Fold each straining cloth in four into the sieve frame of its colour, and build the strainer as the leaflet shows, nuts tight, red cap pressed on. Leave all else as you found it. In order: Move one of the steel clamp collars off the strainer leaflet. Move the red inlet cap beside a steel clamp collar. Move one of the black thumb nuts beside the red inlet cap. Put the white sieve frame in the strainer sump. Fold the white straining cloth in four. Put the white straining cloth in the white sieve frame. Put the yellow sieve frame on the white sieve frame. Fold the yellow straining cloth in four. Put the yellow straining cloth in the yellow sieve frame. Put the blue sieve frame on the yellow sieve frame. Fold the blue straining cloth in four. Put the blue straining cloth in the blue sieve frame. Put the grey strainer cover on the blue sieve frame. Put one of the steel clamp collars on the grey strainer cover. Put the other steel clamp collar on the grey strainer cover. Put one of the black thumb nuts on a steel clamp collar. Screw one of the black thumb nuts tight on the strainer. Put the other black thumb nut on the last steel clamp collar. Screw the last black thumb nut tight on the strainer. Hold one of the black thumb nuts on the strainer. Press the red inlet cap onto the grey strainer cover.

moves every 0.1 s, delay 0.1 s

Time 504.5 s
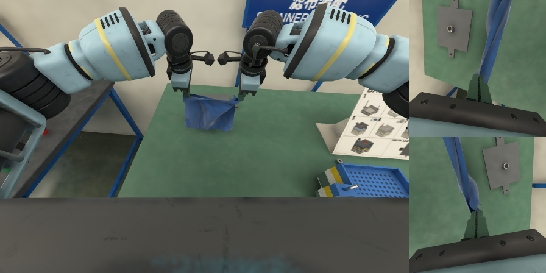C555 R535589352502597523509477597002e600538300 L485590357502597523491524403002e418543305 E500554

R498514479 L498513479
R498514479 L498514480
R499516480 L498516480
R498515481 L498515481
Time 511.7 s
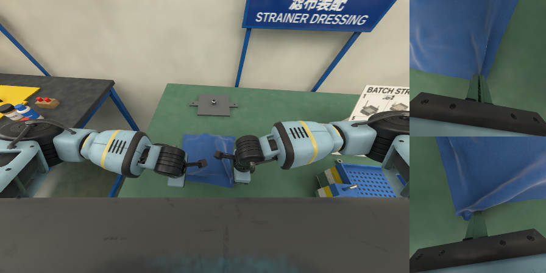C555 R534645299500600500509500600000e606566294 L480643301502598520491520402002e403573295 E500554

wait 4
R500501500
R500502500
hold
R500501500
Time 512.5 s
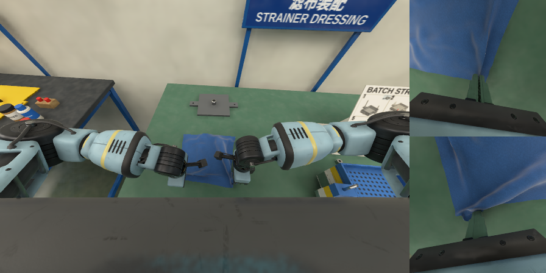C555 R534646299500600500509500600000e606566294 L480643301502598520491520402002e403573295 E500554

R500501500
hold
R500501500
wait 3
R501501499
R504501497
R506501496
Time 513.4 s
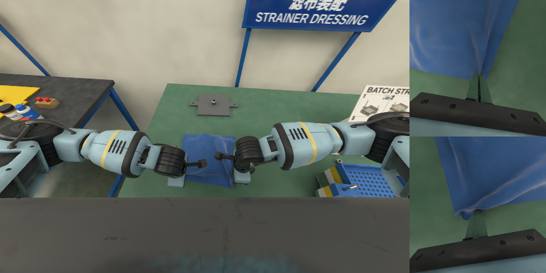C555 R534646299500600500509500600000e607566294 L480643301502598520491520402002e403573295 E500554

R507501495
R507501495
R506502495
R506502495
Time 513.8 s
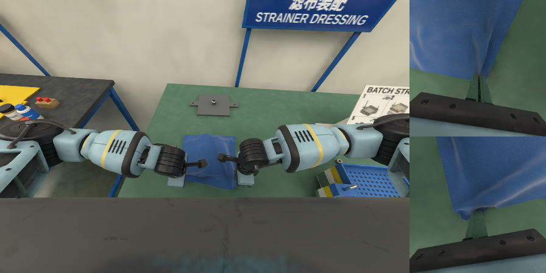C555 R537646297500600500509500600000e609566292 L480643301502598520491520402002e403573295 E500554

R507501495
R507501496
R507502496
R507502495
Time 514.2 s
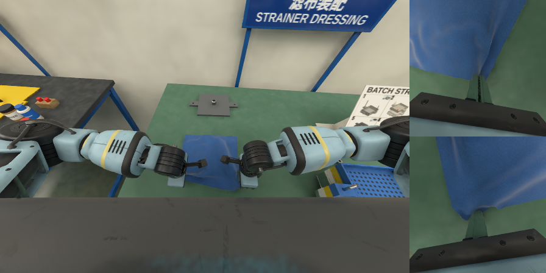C555 R539646296500600500509500600000e612566291 L480643301502598520491520402002e403573295 E500554

R507501494
R507502495
R506502495
R506501495
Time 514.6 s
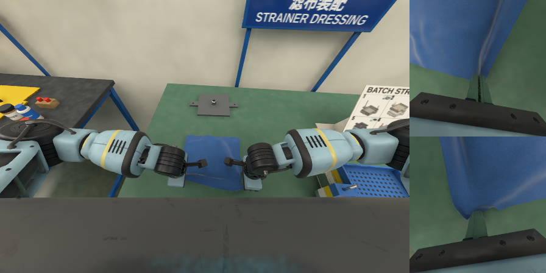C555 R542646293500600500509500600000e615566289 L480643301502598520491520402002e403573295 E500554

R507501495
R507502496
R507502495
R506501496
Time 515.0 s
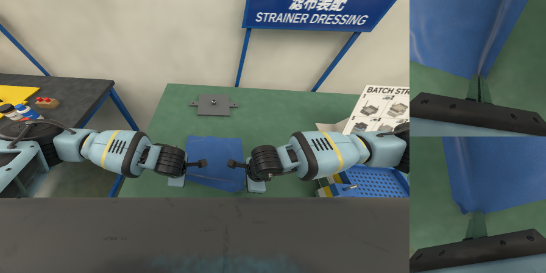C555 R544646292500600500509500600000e617565287 L480643301502598520491520402002e403573295 E500554

hold
hold
hold
hold
L500501500498500500500
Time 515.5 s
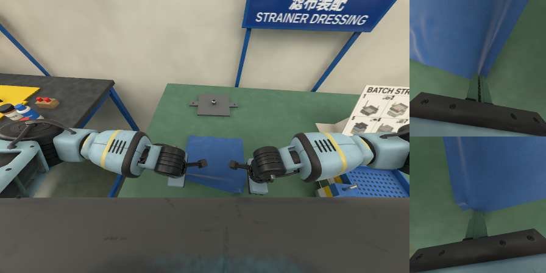C555 R546646291500600500509500600000e618565286 L480643301502598520491520402002e403573295 E500554

L499502500496500501500
L499504500494500501500
L500504500492500501500
L499505499491500501500
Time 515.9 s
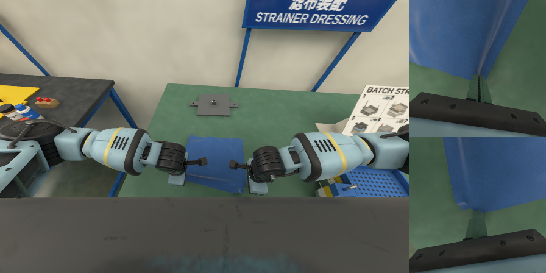C555 R546646291500600500509500600000e618565286 L480644301501599513491513401002e404573295 E500554

L499504499492500501500
L499503500493500500500
L500502500495500500500
hold
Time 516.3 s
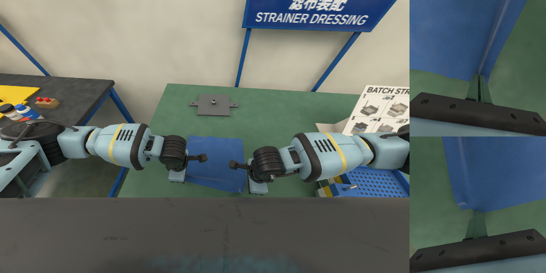C555 R546646291500600500509500600000e618565286 L479645301500600501491501400002e404573296 E500554

L500501500
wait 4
L500501500
L500502500
hold
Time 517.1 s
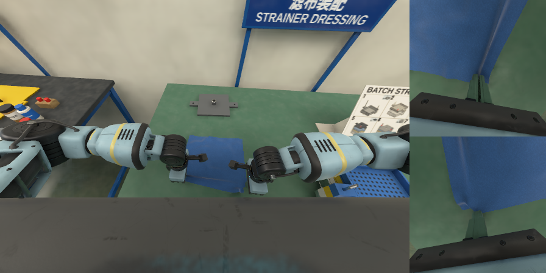C555 R546646291500600500509500600000e618565286 L480646300500600501491501400002e404574295 E500554

L499501500
L499502500
hold
hold
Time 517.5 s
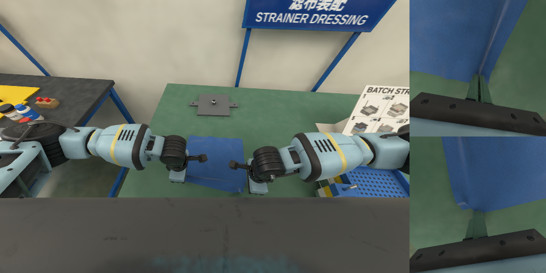C555 R546646291500600500509500600000e618565286 L479646300500600501491501400002e404574295 E500554

L500501500499500501540
L500501497499500501540
L499501494500500500540
L499501491500500500540
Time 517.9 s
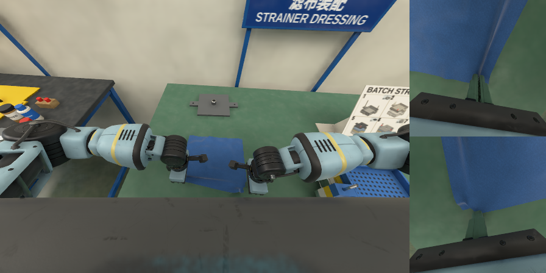C555 R546646291500600500509500600000e618565286 L479646299500600500491500400002e404574295 E500554

L499501491500500500540
L499501490500500500530
L499501491
L499501494
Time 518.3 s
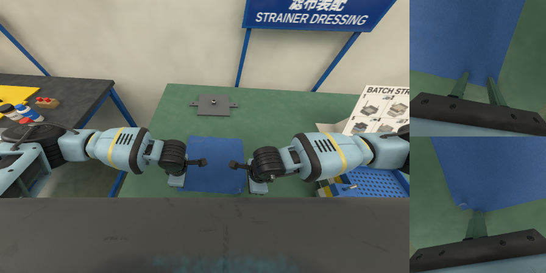C555 R546646291500600500509500600000e618565286 L479646295500600500491500400043e404575295 E500554

hold
hold
hold
R500497500500500500540 L500497500
R500493500500500500540 L500492500500500500503
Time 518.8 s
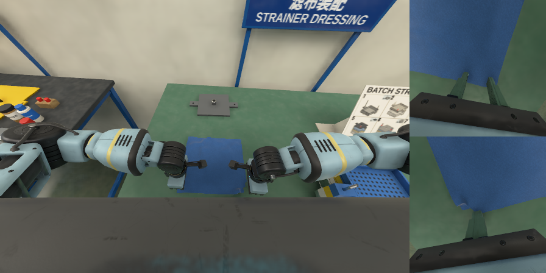C555 R546646291500600500509500600001e618565286 L479646295500600500491500400043e404575295 E500554

R500487502500500500540 L500486503
R499483504500500500529 L500483506
R499481510 L501481512
R499481516 L501481517
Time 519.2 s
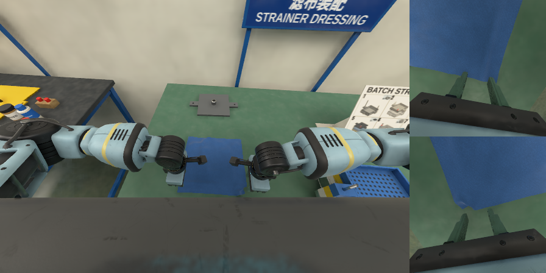C555 R545639293500600500509500600045e619561286 L479639298500600500491500400046e403571296 E500554

R498481519 L501480520
R498481518 L500481520
R498481518 L500481520
R498482517e496486505 L500482520
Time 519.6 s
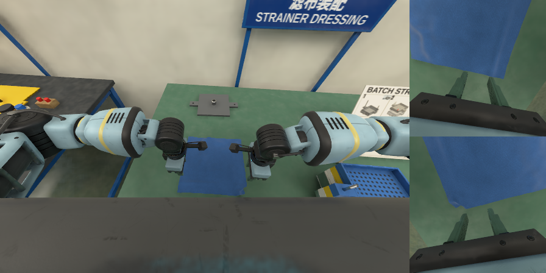C555 R545631301500600500509500600045e618557288 L479631306500600500491500400046e403566297 E500554

R498484516500501500500 L501484517
R499487513 L501487514
R500491509 L500491510
R500494506 L500494506
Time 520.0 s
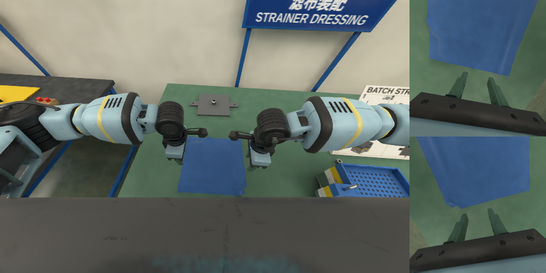C555 R544625307500600500510500600045e617552289 L479625313500600500491500400046e404562299 E500554

R500497503 L500497503
hold
hold
R499504501 L501504501
R498508503500499500500 L501508502
